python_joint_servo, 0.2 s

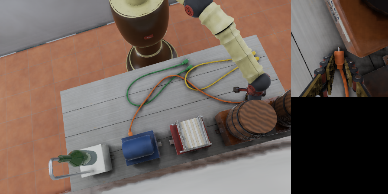R joints -27 69 12 39 10 50 -46, 782 420 27, 8 19 -98, 92 -40 0, 21. Torso joints 275. Base. Camera 943 -71 1119, -31 -5 -95, 26 96 -14
arm.servo_j([-0.465, 1.208, 0.216, 0.687, 0.178, 0.872, -0.798])
arm.gripper.move(0.021)
torso.move(0.275)
base.move(0.000, 0.000, 0.000)

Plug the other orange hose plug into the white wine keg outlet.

arm.servo_j([-0.467, 1.183, 0.223, 0.706, 0.173, 0.866, -0.790])
arm.gripper.move(0.000)
